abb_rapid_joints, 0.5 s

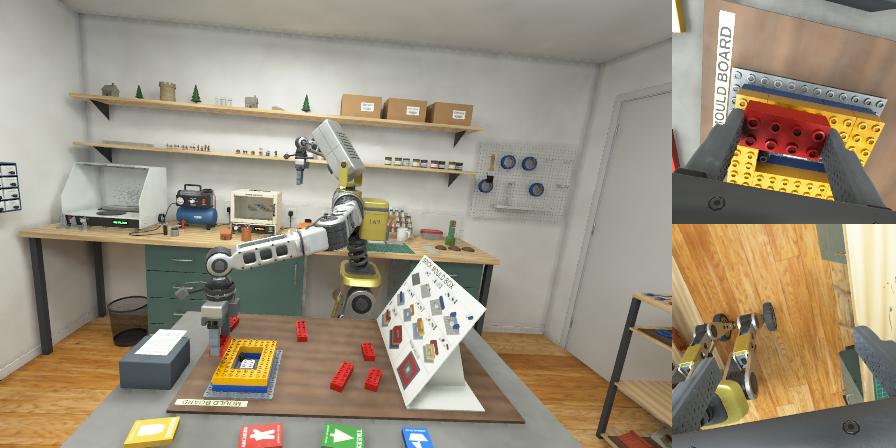R joints 9 126 20 105 -46 105 -156, 297 -358 1283, 0 0 -100, 0 -100 0, 110. L joints 67 81 -79 62 -88 79 -19, 367 629 932, -1 1 -100, 1 -100 -1, 62. Torso joints 468. Base. Camera 118 1319 1379, -2 -98 -18, -100 1 7
T_ROB_R: MoveAbsJ [8.9,126.4,19.9,104.5,-46.0,104.8,-155.8], vmax, fine, tool0;
T_ROB_R: g_MoveTo 110.0;
T_ROB_L: MoveAbsJ [67.3,81.1,-79.3,61.7,-88.1,78.8,-19.1], vmax, fine, tool0;
T_ROB_L: g_MoveTo 62.4;
Set_torso [467.8];
Set_base [0.0,0.0,0.0];

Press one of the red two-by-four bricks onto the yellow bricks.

T_ROB_L: MoveAbsJ [65.0,82.0,-79.7,58.6,-85.3,76.0,-22.4], vmax, fine, tool0;
T_ROB_L: g_MoveTo 52.4;
